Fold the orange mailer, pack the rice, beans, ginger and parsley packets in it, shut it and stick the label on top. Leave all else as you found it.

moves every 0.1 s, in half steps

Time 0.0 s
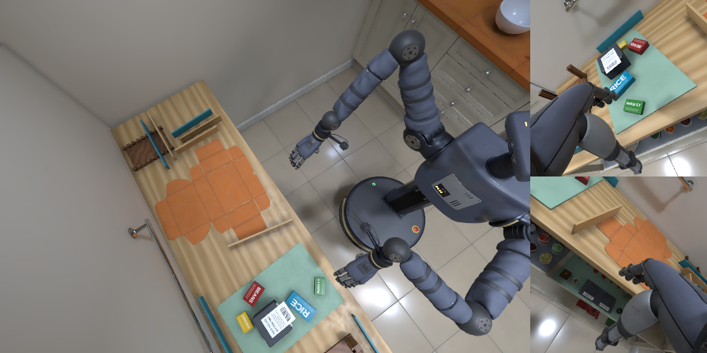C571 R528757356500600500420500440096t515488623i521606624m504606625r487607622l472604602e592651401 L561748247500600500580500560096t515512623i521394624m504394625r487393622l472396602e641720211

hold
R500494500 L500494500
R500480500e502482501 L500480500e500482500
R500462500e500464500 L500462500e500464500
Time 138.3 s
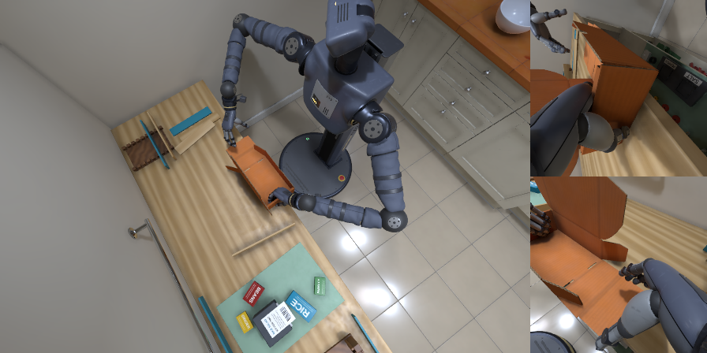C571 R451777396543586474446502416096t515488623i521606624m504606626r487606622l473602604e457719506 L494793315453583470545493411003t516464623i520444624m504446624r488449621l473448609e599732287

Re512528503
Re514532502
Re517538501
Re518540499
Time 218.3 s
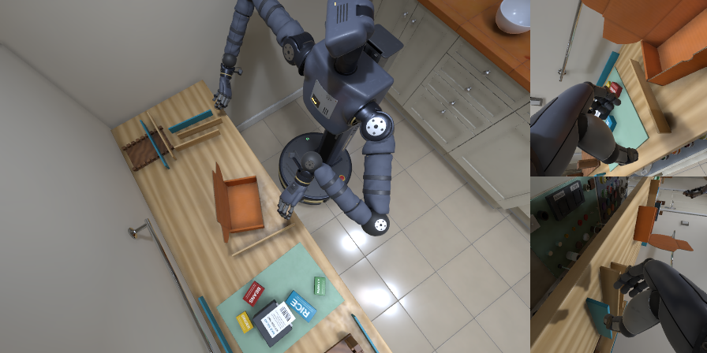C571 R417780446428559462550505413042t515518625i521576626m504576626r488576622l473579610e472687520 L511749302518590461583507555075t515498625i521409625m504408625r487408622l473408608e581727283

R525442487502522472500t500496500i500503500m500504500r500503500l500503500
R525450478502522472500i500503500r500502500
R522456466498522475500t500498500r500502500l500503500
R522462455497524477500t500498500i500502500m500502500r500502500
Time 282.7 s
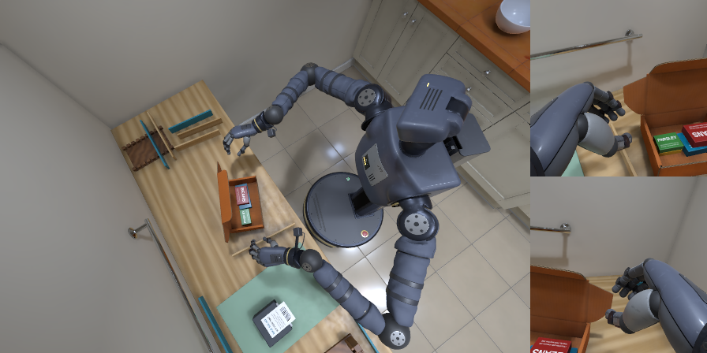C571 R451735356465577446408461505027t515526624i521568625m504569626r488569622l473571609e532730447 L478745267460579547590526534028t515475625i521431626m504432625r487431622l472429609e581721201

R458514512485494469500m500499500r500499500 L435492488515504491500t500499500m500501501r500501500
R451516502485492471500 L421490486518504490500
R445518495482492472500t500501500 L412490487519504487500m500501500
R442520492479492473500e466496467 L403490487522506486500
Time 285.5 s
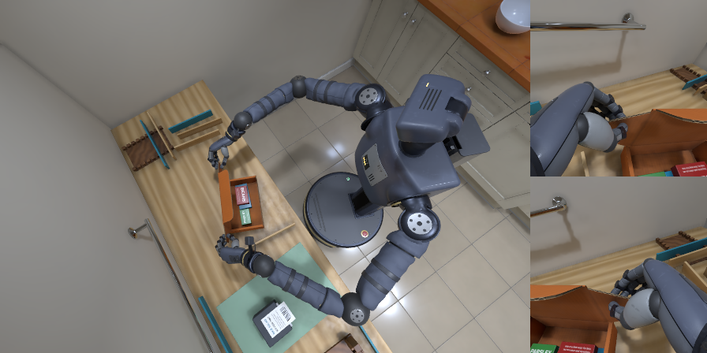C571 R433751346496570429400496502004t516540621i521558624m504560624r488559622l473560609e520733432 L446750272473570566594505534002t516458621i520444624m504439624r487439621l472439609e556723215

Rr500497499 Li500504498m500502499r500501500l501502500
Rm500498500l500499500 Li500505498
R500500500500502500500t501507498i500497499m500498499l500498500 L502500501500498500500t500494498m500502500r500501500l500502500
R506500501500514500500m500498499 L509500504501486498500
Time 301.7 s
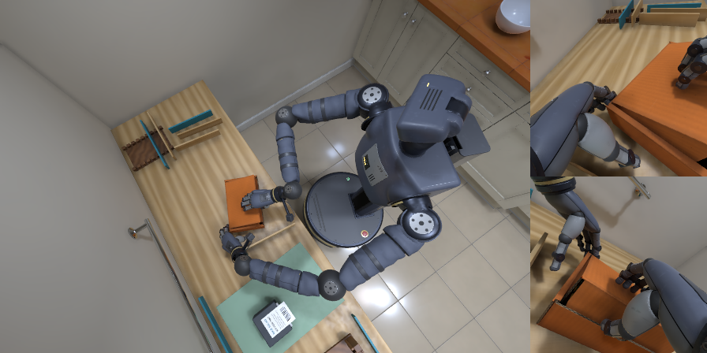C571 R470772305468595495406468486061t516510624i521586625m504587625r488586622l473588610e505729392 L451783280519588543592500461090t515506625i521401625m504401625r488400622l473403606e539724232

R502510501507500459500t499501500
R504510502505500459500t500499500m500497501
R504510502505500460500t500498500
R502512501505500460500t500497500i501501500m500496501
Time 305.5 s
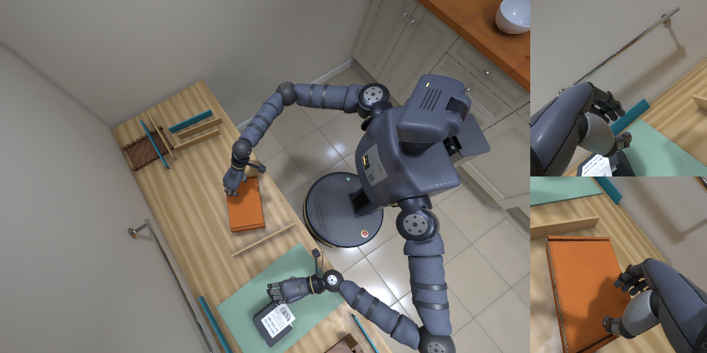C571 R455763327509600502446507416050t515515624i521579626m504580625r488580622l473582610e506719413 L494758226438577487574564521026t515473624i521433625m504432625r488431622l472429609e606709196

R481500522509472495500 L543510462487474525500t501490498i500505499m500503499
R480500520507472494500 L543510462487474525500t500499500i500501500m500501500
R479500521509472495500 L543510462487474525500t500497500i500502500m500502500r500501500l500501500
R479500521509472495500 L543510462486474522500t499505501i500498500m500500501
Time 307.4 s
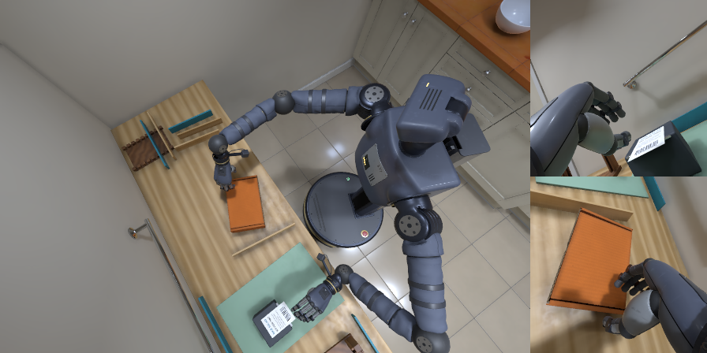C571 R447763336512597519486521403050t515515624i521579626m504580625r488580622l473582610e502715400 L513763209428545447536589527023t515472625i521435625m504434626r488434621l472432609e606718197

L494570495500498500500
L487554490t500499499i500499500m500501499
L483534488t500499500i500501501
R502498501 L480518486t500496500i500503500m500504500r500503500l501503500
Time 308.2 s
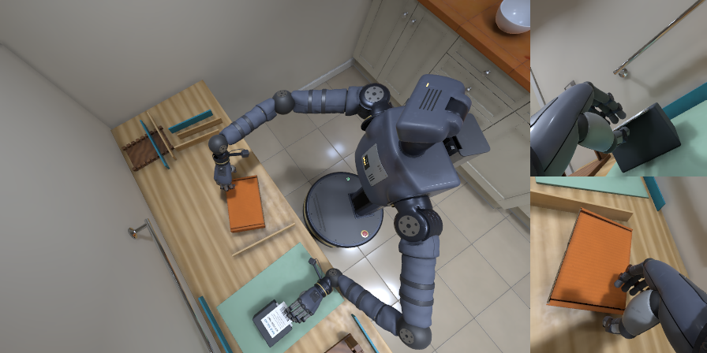C571 R447763336512597519486521403050t515515624i521579626m504580625r488580622l473582610e502715400 L507776204429545446536589527012t515465623i521438625m504438625r488437621l473435609e600726200

Lt500501500i500501500m500501500
Lt500500501i500503500m500504500r500504500l500504500
L500500500t499501502i500503501l500505500
Lt499499501i500504500m500504500r500504500l500505500
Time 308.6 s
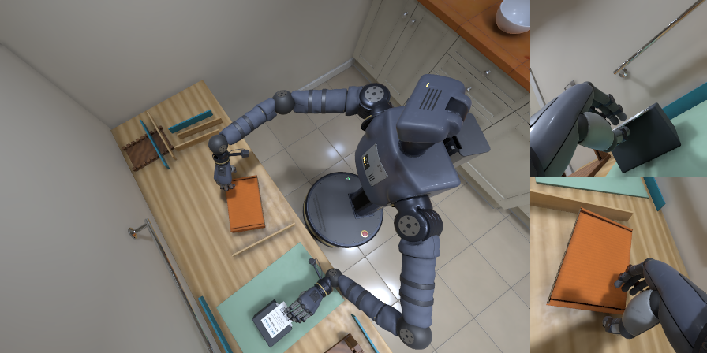C571 R447763336512597519486521403050t515515624i521579626m504580625r488580622l473582610e502715400 L507776204429545446536589527009t515465624i521441625m504441625r488440621l473439609e600726200

Lt500496500i500505500m500504500r500504500l500505500
Lt500494500i500505500m500504500r500504500l500505500
Li500505500m500505500r500505500l500505500
Lt500495500i500501500m500505500r500505500
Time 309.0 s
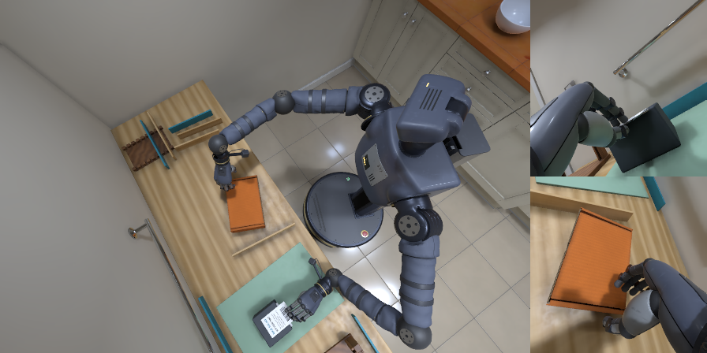C571 R447763336512597519486521403050t515515624i521579626m504580625r488580622l473582610e502715400 L507776204429545446536589527001t515462625i521446626m504445626r488445621l472445609e600726200

Lt500494498i500504498m500500499r500506500l500504500
Lt501487495i499507497m500501498
Lt502481492i499510496m500503497r500502499
Lm500504498r500503498
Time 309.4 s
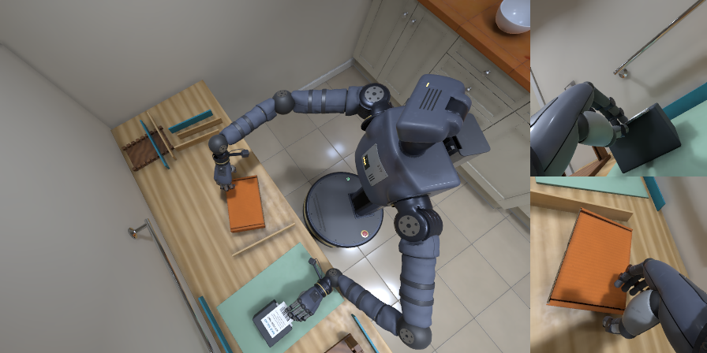C571 R447763336512597519486521403050t515515624i521579626m504580625r488580622l473582610e502715400 L507776204429545446536589527000t515460625i521447625m504446625r487449622l472449609e600726200

L502500501l500501500
L508492506i499510496
L515478511
L515458511t502485494
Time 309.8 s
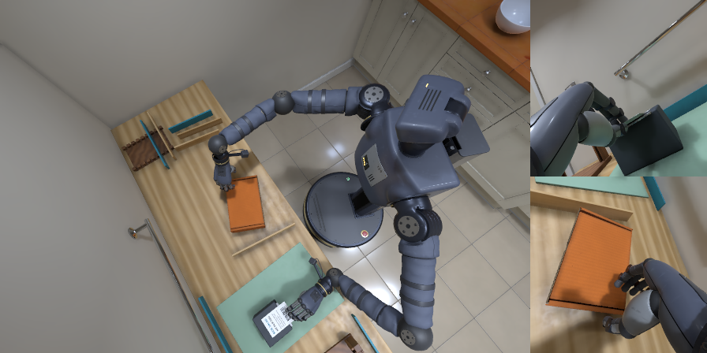C571 R447763336512597519486521403050t515515624i521579626m504580625r488580622l473582610e502715400 L508774205429545446536589527000t515457624i520447625m504446625r487449621l472450609e601725199

L506438505m500504498r501503499
L495426498
L487420494
L485420500502502501500
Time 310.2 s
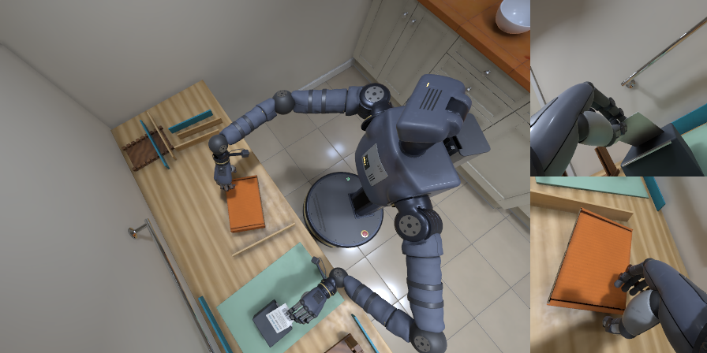C571 R447763336512597519486521403050t515515624i521579626m504580625r488580622l473582610e502715400 L507759205429545446536589527000t515457623i520447625m504446625r488452620l472450609e606717197

L480426515499504502500
L471448544499506502500e483498499
L465474572499510502500e458522505
L462492590499512502500
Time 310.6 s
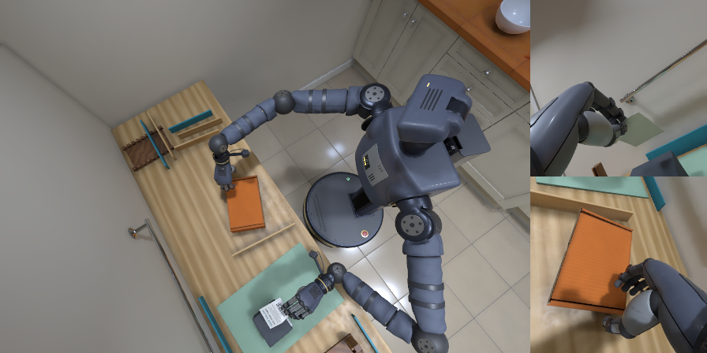C571 R447762336512597519486521403050t515515624i521579626m504580625r488580622l473582610e502715400 L502747214426545450537589525000t515457623i520447625m504446625r488452620l472450609e603716197

L461500596500512500500
L462500599500512500500
L464500600499514502500t501487495i500511496m500505498
L463500597499514502500e434546530
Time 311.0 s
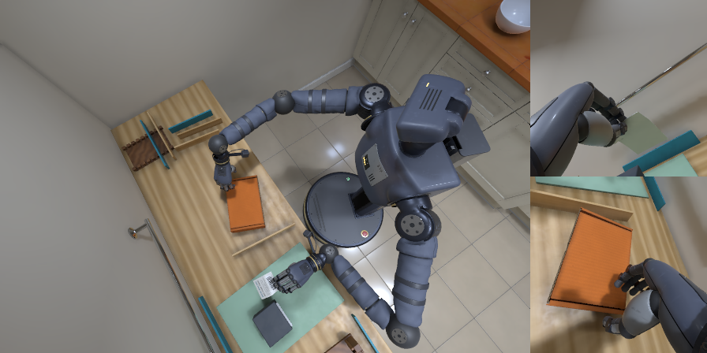C571 R447763336512597519486521403050t515515624i521579626m504580625r488580622l473582610e502715400 L493747235422544457539590522000t515457623i521447625m504446625r488452620l472450609e590727201

L463500597499512502500e430542534
L462500599499512502500e430542539
L462500599500514500500e432540544
L463498597500514500500e435536547
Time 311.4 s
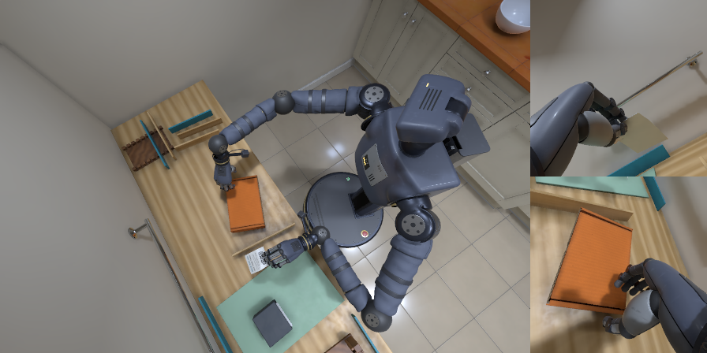C571 R447763336512597519486521403050t515515624i521579626m504580625r488580622l473582610e502715400 L484747257418543464540590517000t515457624i521447625m503446625r488452620l472450609e574736210

L463498597500512500500e435532552
L463500597500512500500e437528557
L462500599500514500500e441524559
L462500599501514503500e443522562
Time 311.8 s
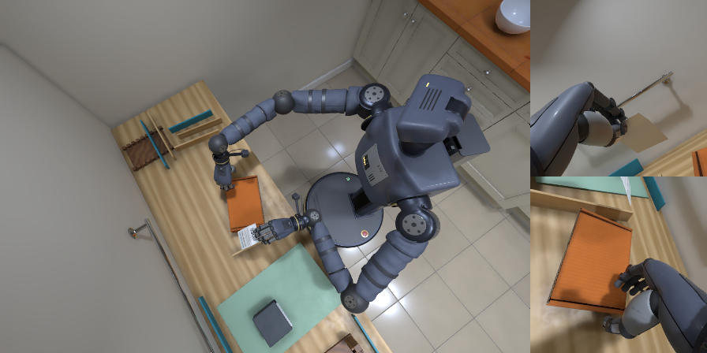C571 R447763336512597519486521403050t515515624i521579626m504580625r488580622l473582610e502715400 L475747279415543472541590513000t515457624i521447625m503446625r488452620l472450609e560743222

L463500597501514503500e444518565
L463498597500514500500e448514567
L463500597500512500500e452512568
L463500597499512502500e455508572
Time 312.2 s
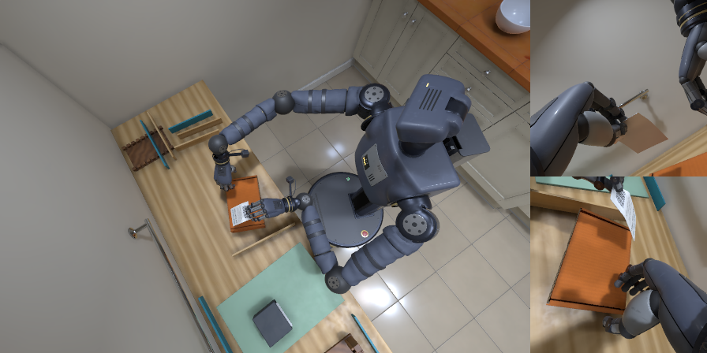C571 R447763336512597519486521403050t515515624i521579626m504580625r488580622l473582610e502715400 L467747301412543480541590510000t515457624i521447625m503446625r488452620l472450609e549746237

L465500592499512502500e461504566
L479498556500508500500
L494500519
hold
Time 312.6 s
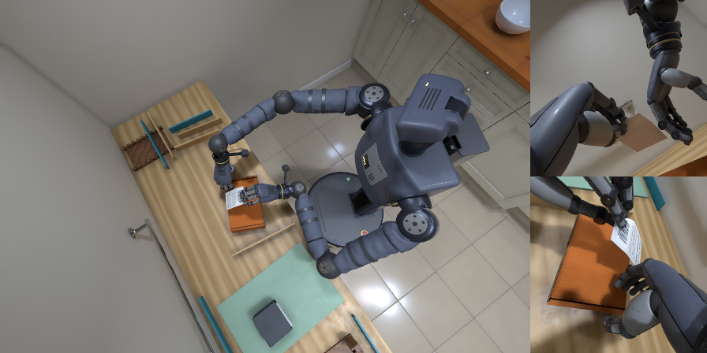C571 R447763336512597519486521403050t515515624i521579626m504580625r488580622l473582610e502715400 L462747314411542485541591507000t515457624i521447625m503446625r488452620l472450609e543747246

L502500496
hold
hold
L508532501
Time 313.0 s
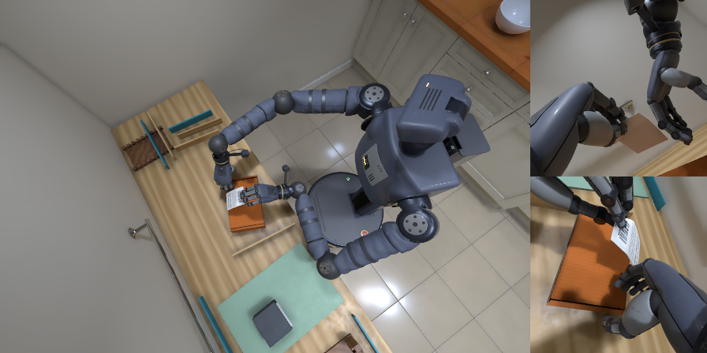C571 R447763336512597519486521403050t515515624i521579626m504580625r488580622l473582610e502715400 L462747314411542485542591507000t515457624i521447625m503446625r488452620l472450609e543747246

L514562502500498500500
L512568503501498498500e514526513
R501500498 L507558503500498496500e509516509
R503502493 L508546501501500492500e508512506
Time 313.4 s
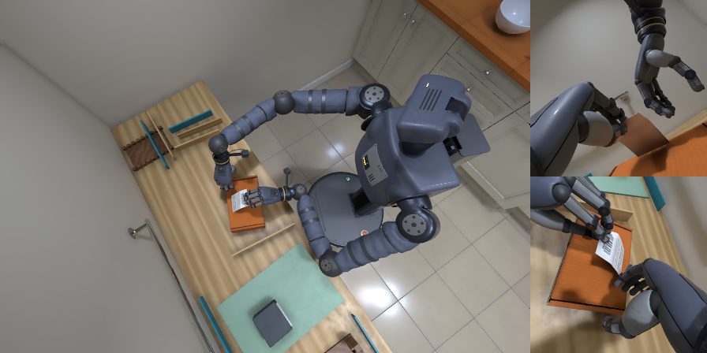C571 R447763336512597519486521403050t515515624i521579626m504580625r488580622l473582610e502715400 L464760314411544484543590508000t515457624i521447625m503446625r488452620l472450609e546752248

R507504484 L508532501502500490500
R515508472 L506520501502500490500
R520510461500498500500 L506512501502500490500
R520512456 L506510501502500490500
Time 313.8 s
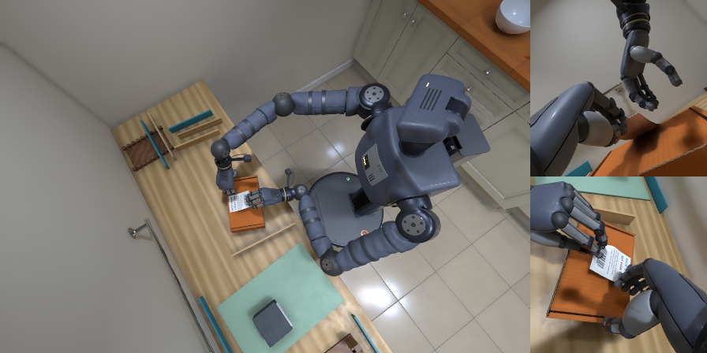C571 R449764332512597519486521403050t515515624i521579626m504580625r488580622l473582610e502717398 L465766314414549485548587509000t515457624i521447625m503446625r488452620l472450609e548753249

R520514456499498502500 L506512501501500492500t501488495m501506497
R519518458 L510518502501500492500
R516524464e498506479 L514520502501500492500
R511532470 L513514501501500494500
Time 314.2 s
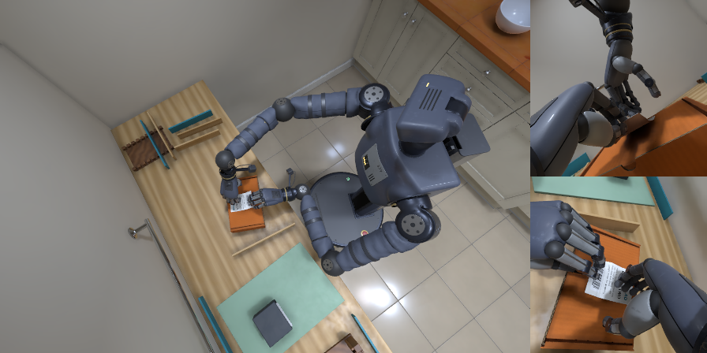C571 R454768322511597519488521403050t515515624i521579626m504580625r488580622l473582610e502719393 L468770315418556485555583510000t515458624i521448625m504447625r488452620l472450609e549755248

R507534479 L506508501500500496500
R504530491
R501520498 Lt501490497i499508497m500503498
R499516502i500502500 L502498501t500496499i500502499m500501499
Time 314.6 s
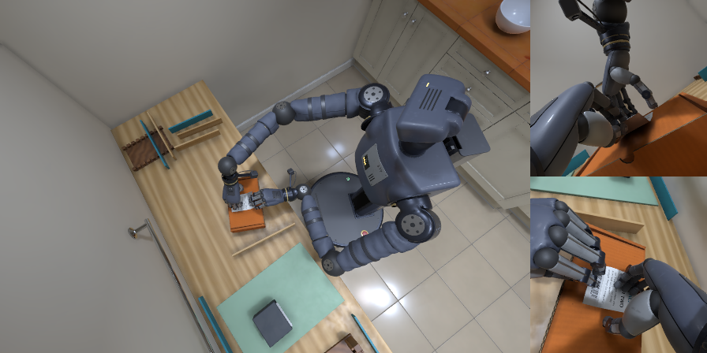C571 R455773318511598518488520403048t515515624i521576625m504579625r488580622l473582610e502721391 L468771315419557485556582510000t515459624i521448625m504447624r488451621l472450609e549755248

Ri500504500 Lt500501500i500499500m500499500r500499500l500499500
R500512504 Lt500502499i500497500m500498500r500498500l500497500
Ri499506501 Lm500498500
Lt500500499m500499500
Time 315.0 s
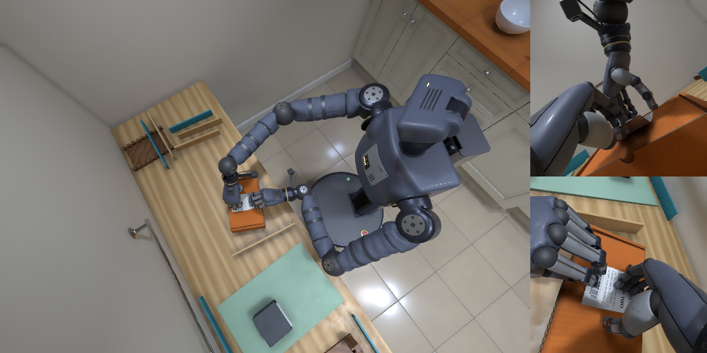C571 R455774318511598518488519403048t515515624i521576625m504579624r488580622l473582610e503721391 L469771315419557485556582510002t515463624i521446625m504445624r488450621l472447609e549755248

Ri499507501m500502501 Lt500501499i500497500m500497500r500497500l500497500
hold
Ri500507501m500502502
Ri500507500
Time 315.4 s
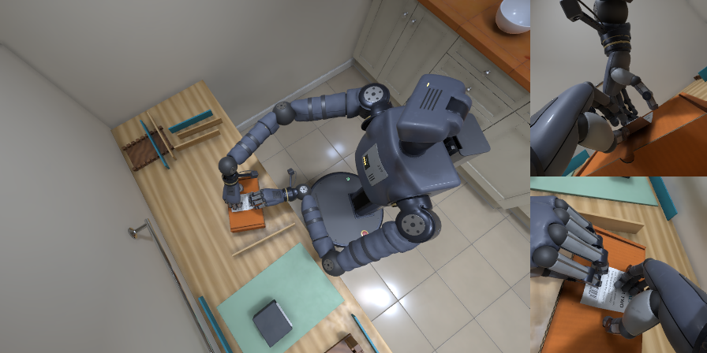C571 R455774318511598518488519403049t515515624i521578626m504579625r488580622l473582610e503721391 L469771315419557485556582510008t514466624i521443625m504442624r488447621l472445609e549755248

Lt501500500i500496500m500497500r500493500l500494500
Lt501501500m500497501r500492501l500492500
Lt501502500m500497501
Lt501502500l500496500
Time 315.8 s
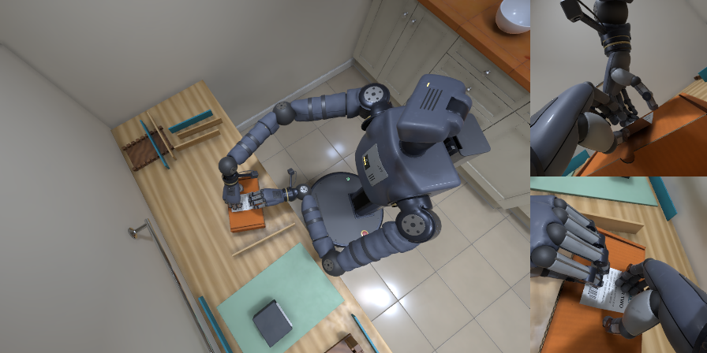C571 R454774318511598518487519403050t515515624i521582625m504578625r488580622l473582610e503721391 L469771315419557485556582510013t515468624i521439625m504439625r488439621l472437609e549755248

Ri501502500 L502500501t501503500i500497500m500497500r500497500l500496500
Ri501501500m499503501 L510500502t501503500r500497500
L521498503t501504500i500496500m500496500r500496500l500497500
Ri500500501m499504501 L532496506
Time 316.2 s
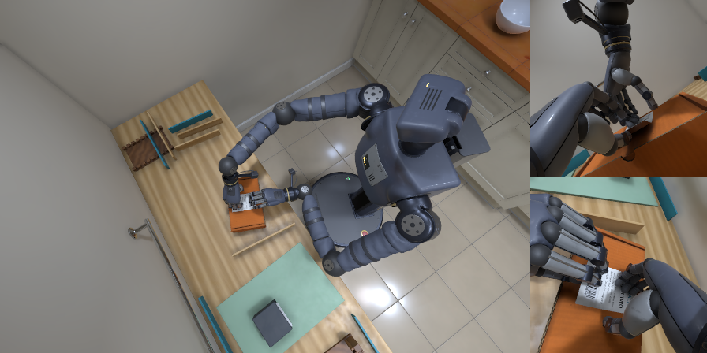C571 R455774318511598518488519403050t515515624i522582625m504577625r488580622l473582610e503721391 L470771315419557485556582510022t516473625i521436625m504436625r488436622l472433609e550756248

L540494509t500504499i500496500m500496500r500496500l500496500e506504496
Ri499500500m499506502 L544486509t499502499e504502495
Ri500499500m500506502 L543476506t499503500i500496500m500496500r500495500l500495500e505502494
Ri500498500 L546462505i500496500m500496500r500496500l500496500e504502495
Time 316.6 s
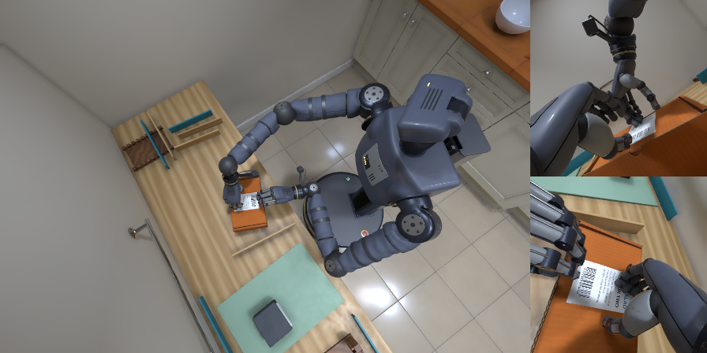C571 R455774318511598518487519403050t515515624i521582626m504578625r488580622l473582610e503721391 L480768317419557485556582510029t515476624i521432625m504432625r488431622l472429609e551757247

L547452508r500497500e501500498
Ri499498500m500507502 L531468505
hold
Rm500507502 L498500499
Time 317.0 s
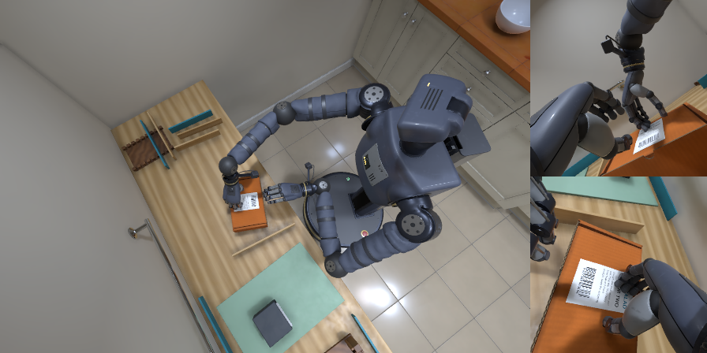C571 R455774318510598518487519403049t515515624i521580626m504578625r488580622l473582610e503721391 L487761318419557485556582510034t515477624i521429625m504429625r488428622l472426609e552757247

Rm500508502
R498508504m499508502 L499498497t500503500i500497500m500497500r500497500l500497500
R500496504 L507480485
R504482506m499508502 L517464466t500504500i500496500m500496500r500496500l500496500
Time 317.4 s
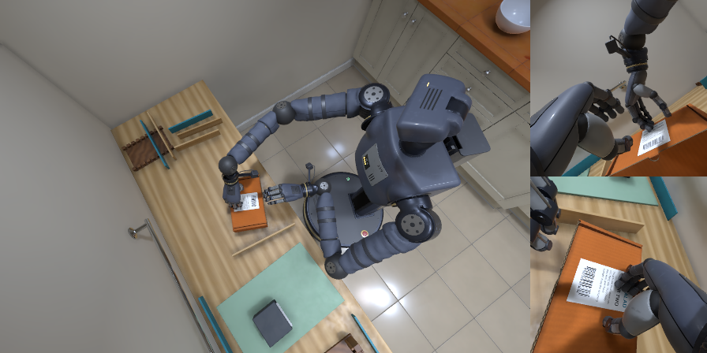C571 R455773319511598519487520403051t515515624i521580626m504583627r488580622l473582610e502721392 L488758316419557485556582510039t515480624i521426625m504426625r488426622l472424609e552756246

R516482509 L522468442t500504500i500496500m500496500r500496500l500496500e517478442
R530490511m500498499 L524478423t500504500r500496500l500496500e530472424
R536498516m501494498 L523484414t500504500i500496500m500496500r500496500l500496500e542468416
R536502518 L522486413t500504500r500497500e549464417
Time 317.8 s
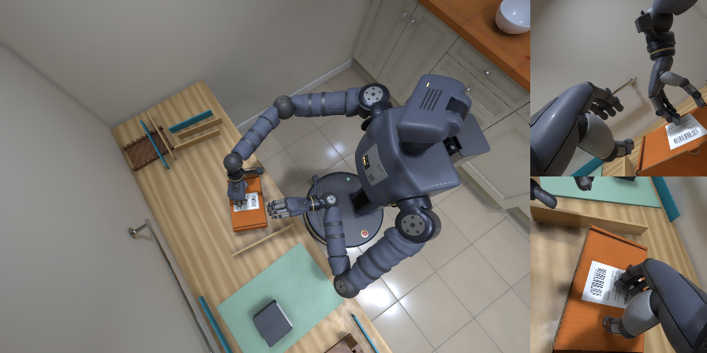C571 R460771321511598519487520403051t515515624i520580626m504583626r488580622l473582610e503721398 L493753301419557486556582510047t515484624i521422625m504422625r488421622l472419609e558751231

R536502518 L520488412t500505500i500496500m500496500r500496500l500496500e555460417
R536502518m500499500 L520488412m500497500e561454422
R534502517 L520488417t500504500i499496500m500496500r500496500l501496500e565452428
R531506514 L519488428e560452439
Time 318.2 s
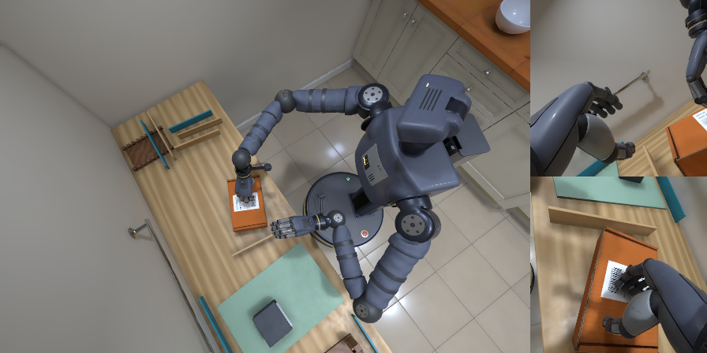C571 R468772325511598519487520403050t515515624i521579626m504580625r488580622l473582610e505722406 L498750280419557486556582510057t515489624i521417625m504417625r488417622l472414609e572741214

R520518509 L512494455
R507528503 L503498484i500499500
R499522502
R497508503
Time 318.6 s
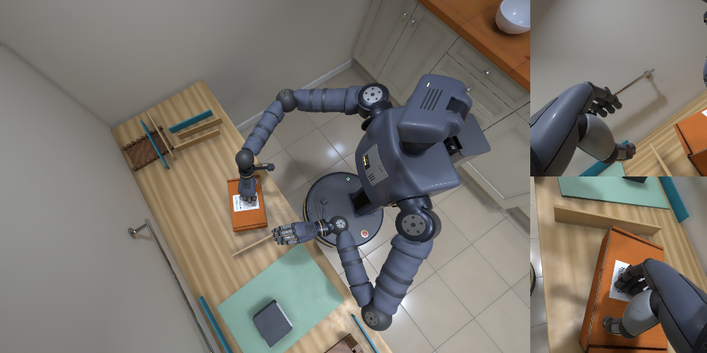C571 R470774326511598518488520403048t515515624i521579626m504578624r488580622l473582610e506724408 L499750277419557486556582510059t515490624i521416625m504416625r488416622l473413609e577737209

R498494504i501501500
R499482497
R501482468
R508494442e486490452
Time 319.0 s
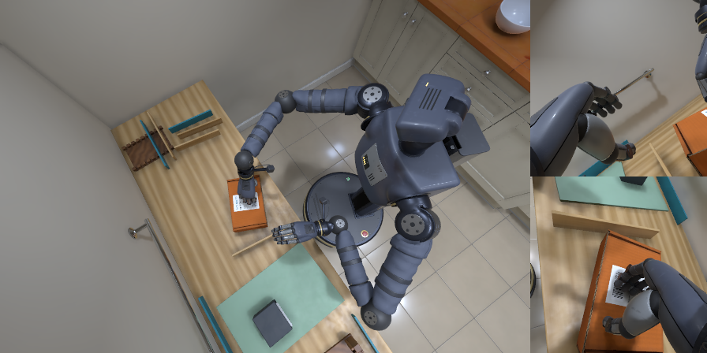C571 R471772322511598519488520403050t515514624i521579626m504579625r488580622l473582610e505723406 L498750277419557485556582510059t515490624i521416625m504416625r488416622l473413609e577737209

R508514453
R503526479
R501522498
R500508504
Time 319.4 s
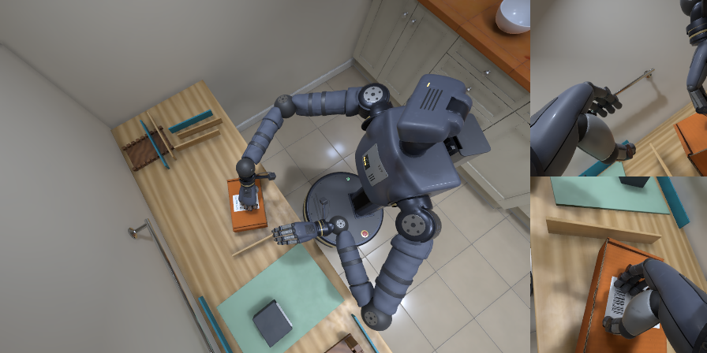C571 R471774317511598518487520403049t515514624i521579625m504578624r488580622l473582610e504724401 L499750277419557485556582510059t515490624i521416625m504416625r488416622l473413609e577737209

R500494504i499501500
R495480502m500502501
R469480497
R442490493
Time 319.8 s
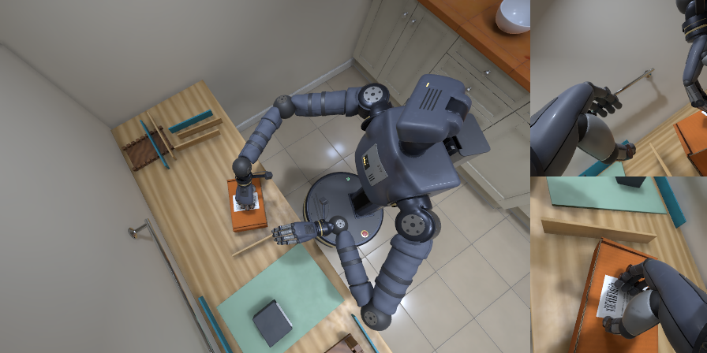C571 R467771317511598519487520403050t515514624i521580625m504580625r488580622l473582610e503722400 L499750277419557485556582510059t515490624i521416625m504416625r488416622l473413609e577737209

R433498492
R441504491
R466516493
R490524498
